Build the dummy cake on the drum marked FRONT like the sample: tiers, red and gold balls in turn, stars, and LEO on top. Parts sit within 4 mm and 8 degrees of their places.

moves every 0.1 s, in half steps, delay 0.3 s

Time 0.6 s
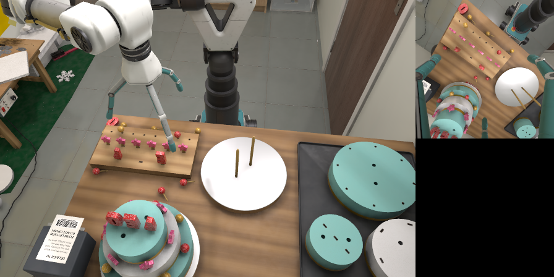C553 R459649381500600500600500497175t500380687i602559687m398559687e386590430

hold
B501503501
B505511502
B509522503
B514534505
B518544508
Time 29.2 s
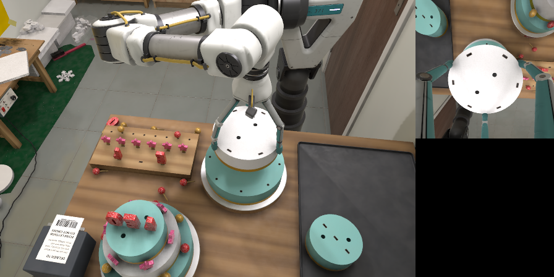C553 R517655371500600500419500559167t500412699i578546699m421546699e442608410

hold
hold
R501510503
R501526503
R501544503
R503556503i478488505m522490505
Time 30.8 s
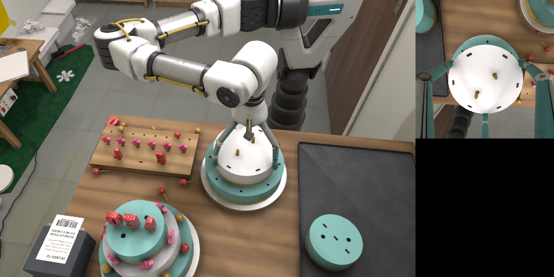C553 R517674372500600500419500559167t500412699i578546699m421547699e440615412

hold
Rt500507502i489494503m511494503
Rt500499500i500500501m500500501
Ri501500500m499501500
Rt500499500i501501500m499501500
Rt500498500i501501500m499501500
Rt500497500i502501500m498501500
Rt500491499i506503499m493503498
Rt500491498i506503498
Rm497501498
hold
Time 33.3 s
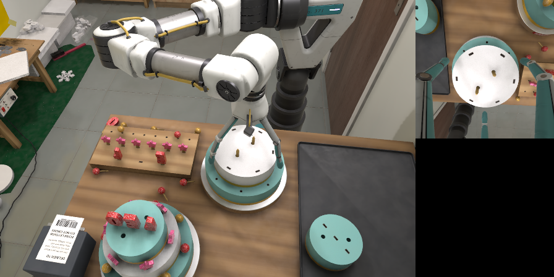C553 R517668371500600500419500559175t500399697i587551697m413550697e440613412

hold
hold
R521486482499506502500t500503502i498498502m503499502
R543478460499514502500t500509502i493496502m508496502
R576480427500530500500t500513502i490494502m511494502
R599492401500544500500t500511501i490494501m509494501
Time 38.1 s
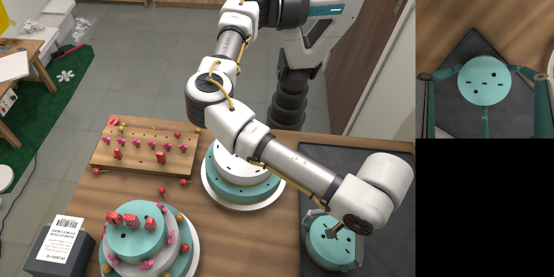C553 R569693317500600500490500600120t500433700i557533699m442533700e495618368

R481388525498482499500i481488500
R461368546500470500500
R445362563500460500500
R429370579501454503500
R417380590501452503500
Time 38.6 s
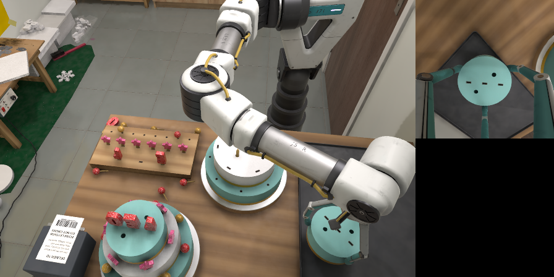C553 R568684318500600500486500599118t500435699i556533699m443533700e493614369

R406396601501452503500
R399414609502452501500
R394434618502450501500e389488578
R389450621502450501500e387492588
R388458623502450501500e388488605
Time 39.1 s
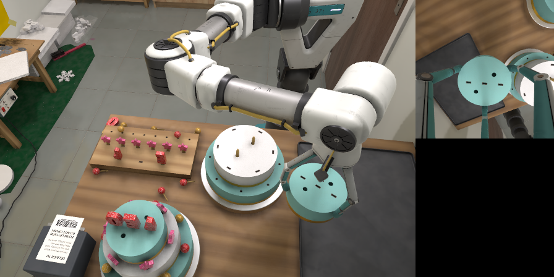C553 R551656336500600499454501589118t500435699i556533699m443533700e477603377

R388462624502452501500e392496611
R397474615502458501500e406506607
R413492599502466501500e418520599
R437516574502476501500
R464536545502486501500
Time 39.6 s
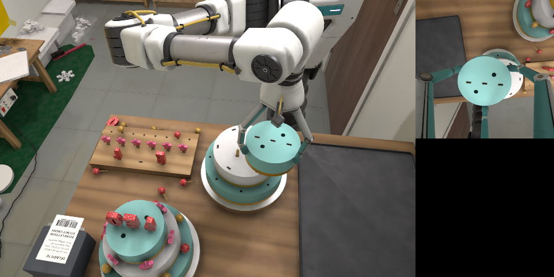C553 R528646360501600499426501567118t500435699i556533699m443533700e454600396

R484538522502492501500
R497526509
hold
R501502503501500503500
hold
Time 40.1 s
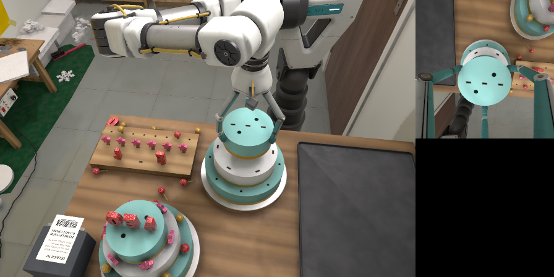C553 R517651372501600499417501556118t500435699i556533699m443533700e442604411

hold
R503498503500500500500
hold
hold
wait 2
R502500501
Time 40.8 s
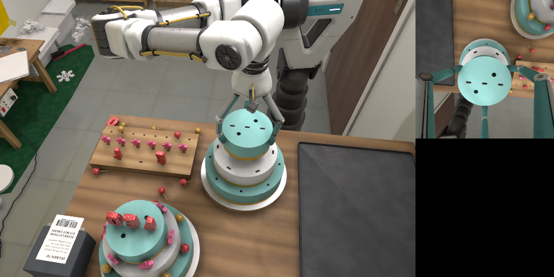C553 R517652372500600500417500556118t500435699i556533699m443533700e442605411

R502504501
R502508501
R502510501
R502510501
R501512503
R503512503i481489500m518489500
R503512503
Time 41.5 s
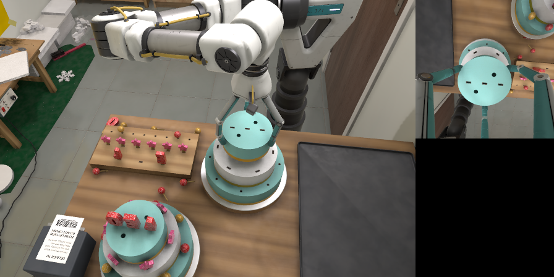C553 R517653372500600500417500556118t500435699i556533699m443533700e442606411

R503510503
R502508501
R501506503
hold
hold
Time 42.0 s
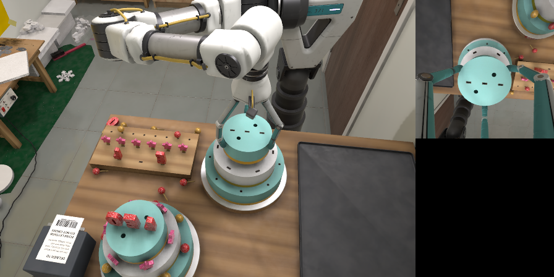C553 R517656372500600500417500556118t500435699i556533699m443533700e441607411

hold
R504508501
R504516501
R501520503
R501518503
hold
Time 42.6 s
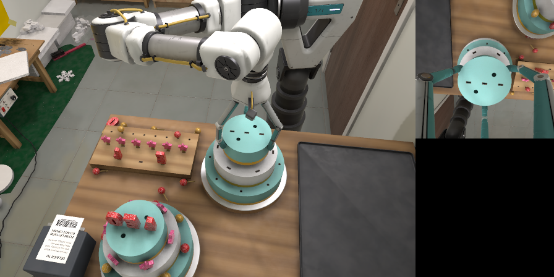C553 R517657372500600500417500556118t500435699i556533699m443533700e441607411

R504506501
hold
hold
hold
Rt500510500i486492500m514492500
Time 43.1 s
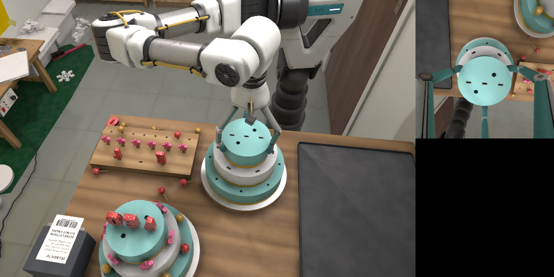C553 R517661372500600500417500556118t500435699i556533699m443533700e441609412

Rt500503500i495497500m505497500
Rt500499500i501500500m499500500
Rt500499500i501501500m499501500
Rt500498500i502501500m499501500
Rt500498500i502501500m498501500
Rt500494500i505503500m495502500
Rt500492500i507504500m493504500
Rm495503500
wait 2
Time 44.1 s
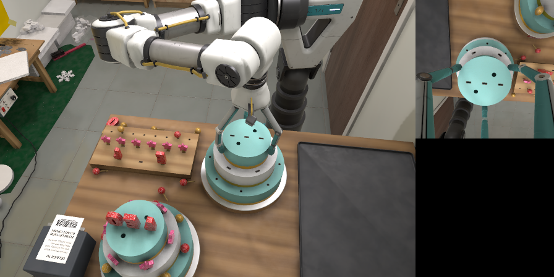C553 R517661372500600500417500556129t500429699i561536699m438536699e441609411

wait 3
R501496503
hold
R501492503
R503484503
R503474503
R503460503
R503448503
R501444503
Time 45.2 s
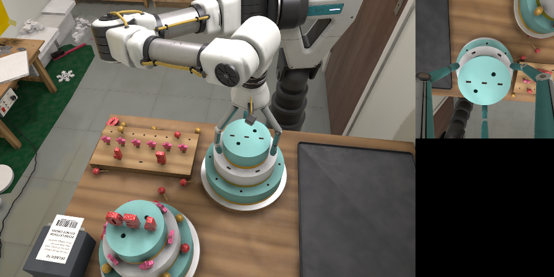C553 R517660372500600500417500556138t500424699i565538699m435538700e441608412

R502446501
R502460501
R504474501e501486504
R503486503e498494506
Re498498506
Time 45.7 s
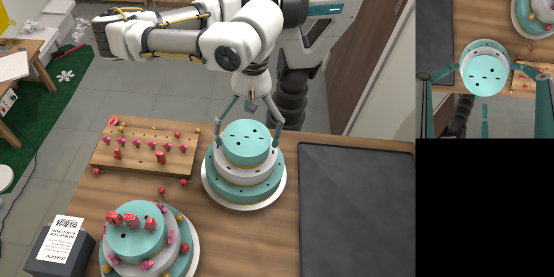C553 R517651372500600500417500556138t500424699i565538699m435538700e442606410

hold
hold
hold
hold
B498500496
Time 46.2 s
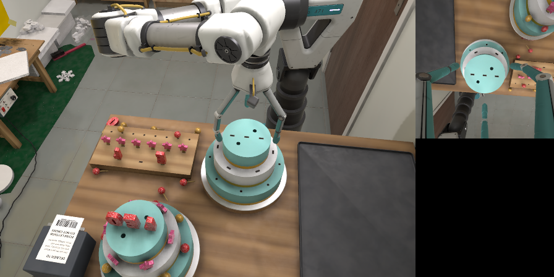C553 R517648372500600500417500556138t500424699i565538699m435538700e442604410

B491500483
B482501466
B474501450
B469501440
B466500435
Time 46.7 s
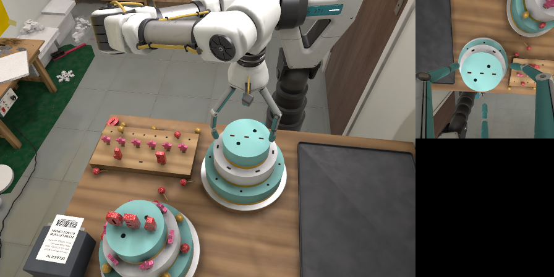C553 R513648375500600501419500559138t500424699i565538699m435538700e441604414

B467501437
B471501445
B478501457
B487500474
hold
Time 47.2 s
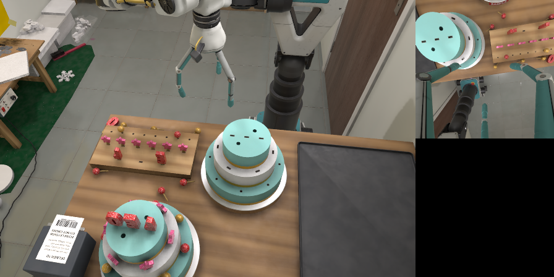C553 R493648409501600500434500575138t500424699i565538699m435538700e431604460

hold
hold
hold
hold
hold
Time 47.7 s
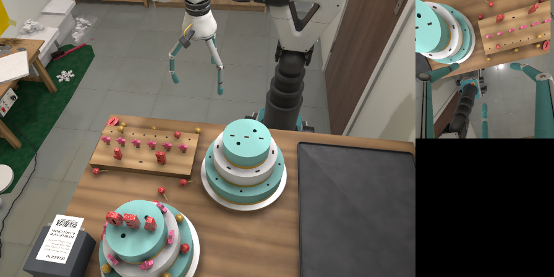C553 R489648418500600500439500579138t500424699i565538699m435538700e431604478

hold
hold
R478484494496496502500
R450472484490492502500
R410466469480486504500
R380468461472482506500
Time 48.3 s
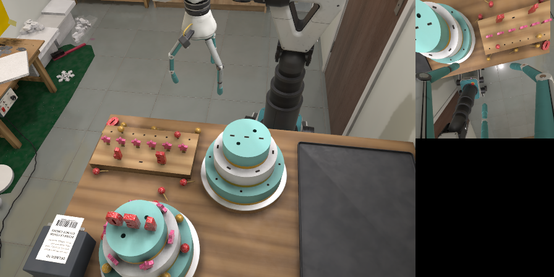C553 R489648418500600500439500579138t500424699i565538699m435538700e430604478

R360478453468478508500
R352484451466476510500
R356492453466476512500
R368494457468478512500
R392496465476484510500
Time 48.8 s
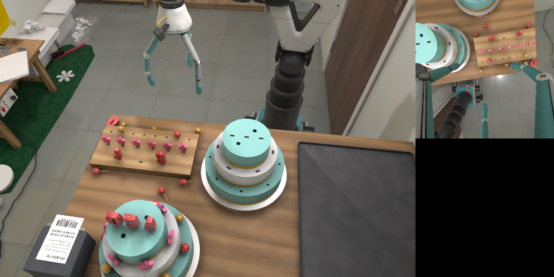C553 R471643411499599487432509572138t500424699i565538699m435538700e428607489

R418498473484490508500
R450498482
R478498492496498504500
hold
hold
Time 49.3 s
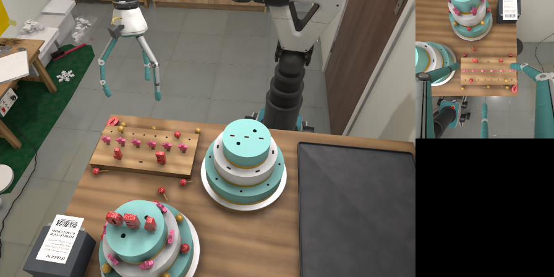C553 R446642402497595469422517560138t500424699i565538699m435538700e427612501

hold
hold
hold
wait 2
R504502496500498500500t500506500i495496500m505497500
R506508492t500512500i490494500m510494500
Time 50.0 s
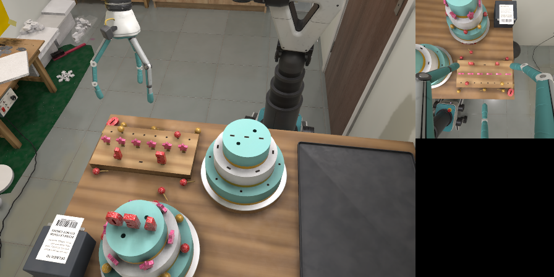C553 R441642400495594466421517559138t500424699i565538699m435538700e427613502

R508514486500496500500t500513500i489493500m510494500
R508516484500494502500t500513500i489494500m511494500
R510520482500490502500t500513500i489494500m511494500
R510522480500486504500t500513500i489494500m511494500
R512528476500482504500t500512500i489494500m510494500e500500492
R512534470500478504500t500512500i489494500m510494500e498502490
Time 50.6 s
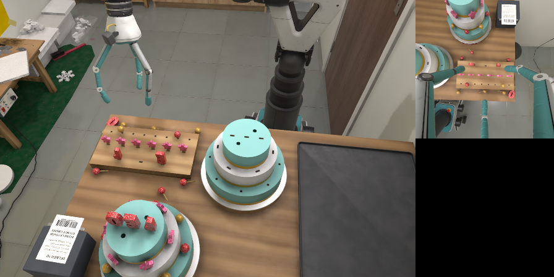C553 R442645398496594466419517557107t500441699i552530699m448530699e427613501

R514540466500476504500t500512500i490494500m510494500e498502488
R514544466500474504500t500512500i490494500m510494500
R514544464500472506500t500512500i490494500m510494500
R516542464500472506500t500512500i490494500m510494500
R516542464500472506500t500512500i490494500m510494500
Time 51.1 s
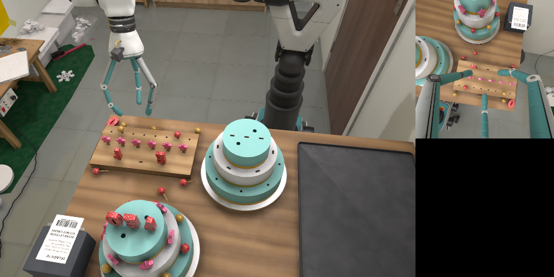C553 R444652392498594466412514545068t500461699i535520699m464521699e427613498

R514544464500472506500t500505500i491495500m510494500
R514544464498472504500t500503500i496498500m504498500
R514544464498472504500i499500500
R516544464498472504500t500506498i495497498m505497498
R516544464498472506500t500501500i499499500m502499500
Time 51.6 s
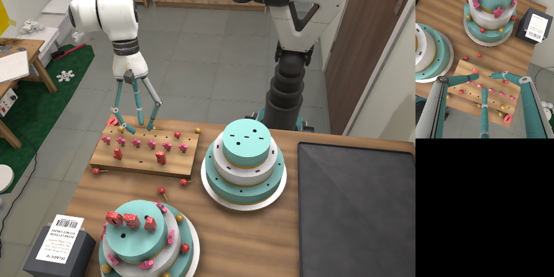C553 R447661384501594466404511526034t500477699i520512699m479512700e427614493

R514544464498472506500t500503499i495497499m505497499
R514544466498472506500t500498501i502501501m499501501
R514544464498472506500
R514546466498472506500t500498501m498501501
R514546466496472506500
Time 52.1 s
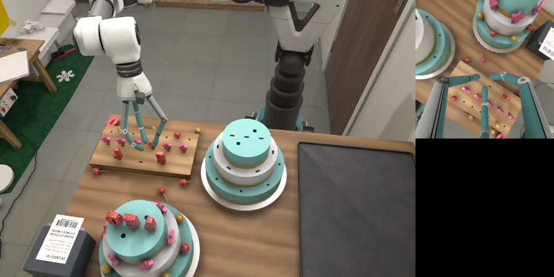C553 R450671376505594466400507506026t500481698i516510698m483510699e427616487

R514546466496472504500
R514544468496472504500
R512540468498474504500e506510472
R512538472498476506500
R510534474496480504500
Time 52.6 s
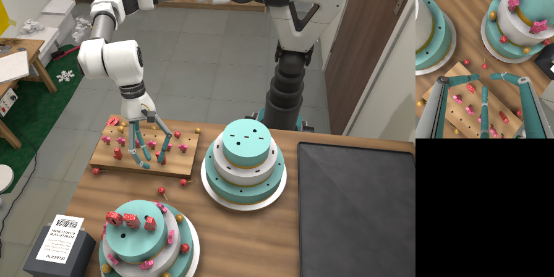C553 R452681369508594466401504486030t500479699i519511699m481511700e428619481

R512534480498484504500
R508530482498488502500
R508528486498492502500
R508524488498494502500
R506520490
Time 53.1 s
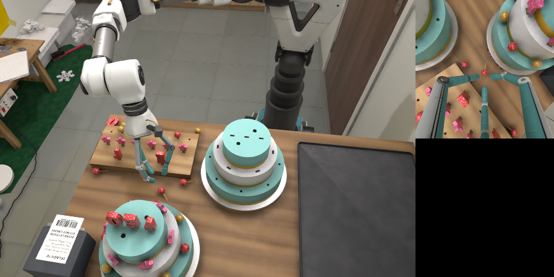C553 R454689363511593466404501471030t500479699i519511699m481511700e429621476

R506516494
R504510496500500500500
hold
hold
hold
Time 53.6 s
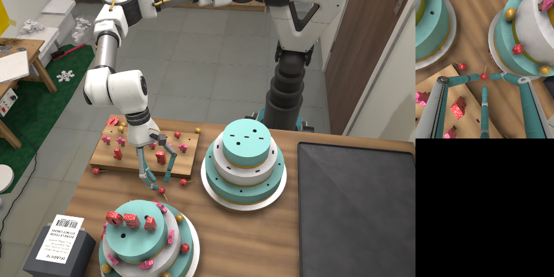C553 R455694361511593466405500468030t500479699i519511699m481511700e430623473

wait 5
R504506498
R506516496
R506524492
R506526492
R506522492
R504518494
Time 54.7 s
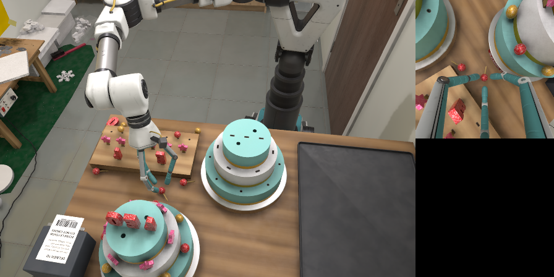C553 R455696360512593466405500468030t500479699i519511699m481511700e430624472

hold
hold
hold
hold
Rt500505500i497498500m505497500
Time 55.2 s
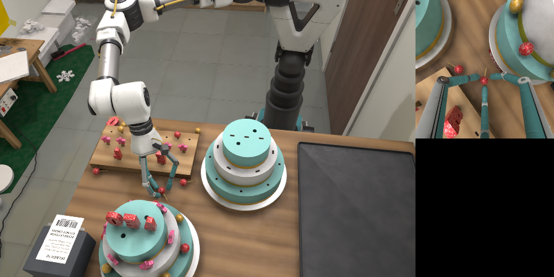C553 R456701358512593466405500468030t500479699i519511699m481511700e431626470

hold
Rt500505500i497498500m505497500
Rt500505500i497498500m505497500
Rt500505500i497498500m505497500
Rt500501500i501500500m501499500
Rt500504498i495497498m506497497
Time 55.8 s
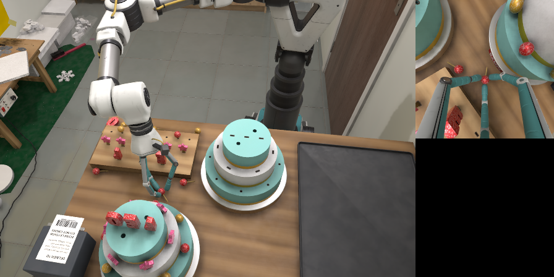C553 R456701358511593466405500468020t500484699i516509699m486508700e431626470

Rt500508497i489494496m511494495
Rt500510497i487493496m512492495
hold
R504494502t500508497
R504486502m511494496
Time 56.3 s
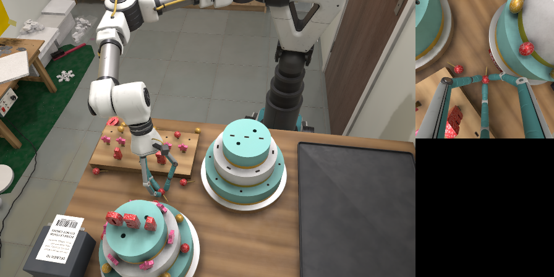C553 R456701358511593466405500468016t500487699i515508699m489507699e431626470

R504470502502502498500
R504448502504508494500
R508432502514522482500
R514422504528544464500
R520422506542564452500e518478450
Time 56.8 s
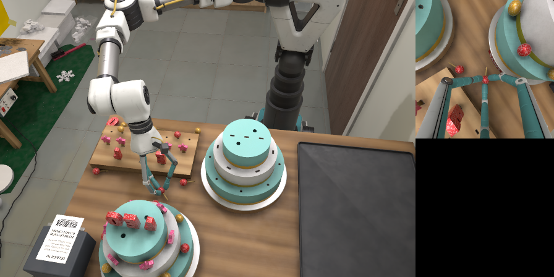C553 R456698358512593466405501469014t500488698i513508699m489506699e431625470

R524424510552574446500
R532428512560578446500
R536432516564578450500
R542438518568576454500
R548444520574574461500
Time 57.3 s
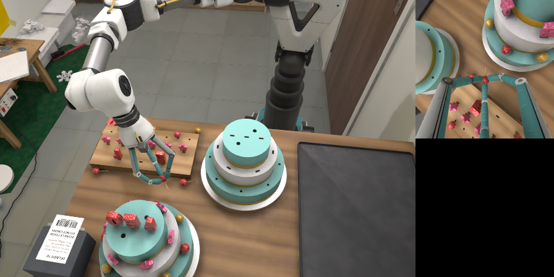C553 R460684360528594482405530508013t500488698i513508699m490506699e433621464

R554454524578572465500
R560464528584570469500
R562474532588566473500
R564478534590562477500
R564490532590556481500e526524464
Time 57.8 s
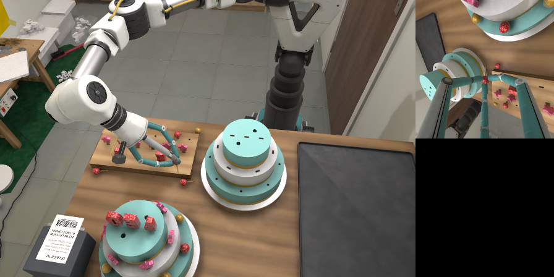C553 R471672366554584506438534571012t500489698i513508699m490506699e439620452

R566506530584550485500e520534472
R564522524568536488500e516534482
R554534520542522494500t500506499i490493496m511496496e508538492
R540532512e504528498
R524520508e502516500
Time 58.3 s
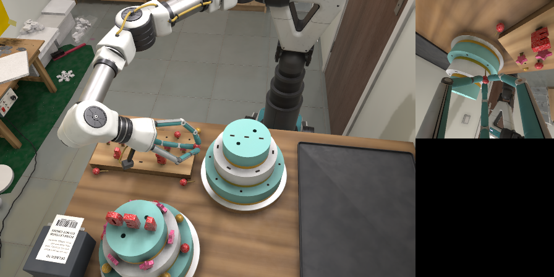C553 R483669373571566525474492596012t500489698i512507699m490506699e444624444

R512508504
Rt500503499i493497497m505497498
hold
hold
hold
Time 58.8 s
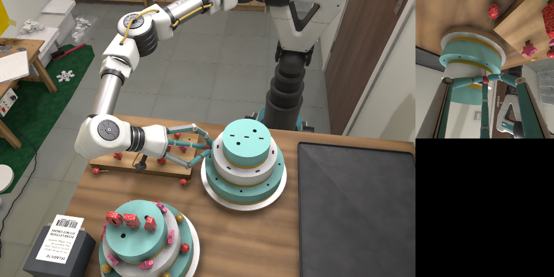C553 R491674375575559530482475595012t500488699i513506699m491506699e445628444

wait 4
R502500502
R502502502
R502504502
R502506502
R502506502
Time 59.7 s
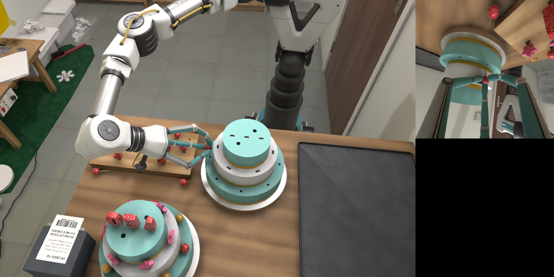C553 R491674375575559529482475595013t500488699i513507698m490506699e445628444

R502506502
R504506504
hold
R506502508
R506500506
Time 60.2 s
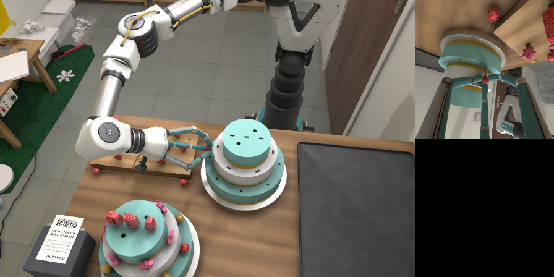C553 R490675375575559530482475595013t500488699i513507698m490506699e445629444

R508500504
R508498500
R506498496
R504500496
R502504500502500502500
